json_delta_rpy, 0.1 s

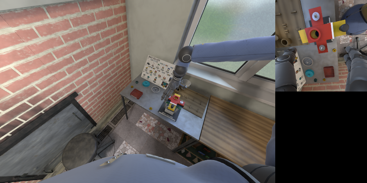R 648 -265 1036, 4 -2 -100, -70 71 -4, 152, tips 0 -91 177, 15 90 178, -15 90 178. Base. Head 2 50. Camera 134 -5 1669, 64 3 -77, 4 -100 0

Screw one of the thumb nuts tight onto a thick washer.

{"arm": {"position": {"x": 0.0, "y": 0.7, "z": 1.4}, "rotation": {"roll": 0.0, "pitch": 0.0, "yaw": 0.7}, "grip": 0.89, "thumb": {"thumb_x": 0.0, "thumb_y": 2.8, "thumb_z": 0.4}, "index": {"index_x": 0.0, "index_y": -2.3, "index_z": 0.4}, "middle": {"middle_x": 0.0, "middle_y": -2.3, "middle_z": 0.4}}}
